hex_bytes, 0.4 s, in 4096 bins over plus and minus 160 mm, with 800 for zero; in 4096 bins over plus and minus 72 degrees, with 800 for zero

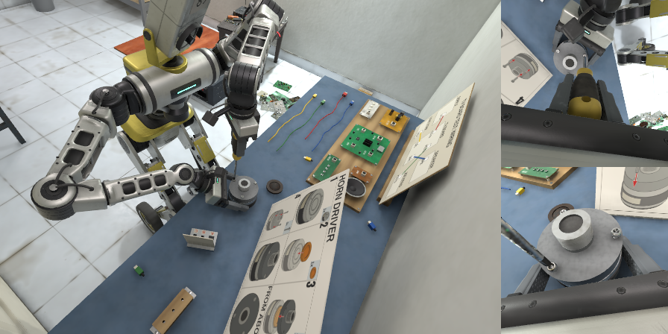R 49 733 494, 86 50 7, 9 0 -100, 92. L 21 543 518, 0 100 0, -36 0 93, 32. Base. Camera 1538, 8 77 64, 99 -10 0

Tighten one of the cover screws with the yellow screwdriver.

80080080080080080032E8007FF8408008007F5D71800800800
